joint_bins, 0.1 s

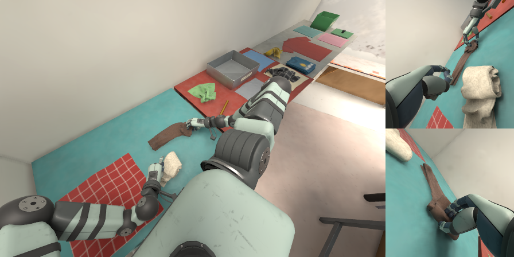R joints 150 89 -40 108 -38 -8 -114, 361 -376 820, 40 18 -90, 81 39 44, 21, tips 13 22 104, 18 55 105, 3 55 105, -10 56 102. L joints 87 -4 28 128 -64 72 -112, 310 -88 878, 26 -25 -93, -64 67 -36, 0, tips 27 -66 79, 24 -92 102, 5 -34 53, -8 -32 49. Torso joints 773. Base. Head -52 58. Camera 95 -57 1491, 33 -42 -85, -79 -62 0

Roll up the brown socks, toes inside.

128 138 129 121 122 118 125 41 128 129 128 128 127 128 128 127 128 128 127 128 128 128 128 128 128 128 128 0 128 128 128 128 128 128 128 128 128 128 128 128 128 128 128 128 128 128
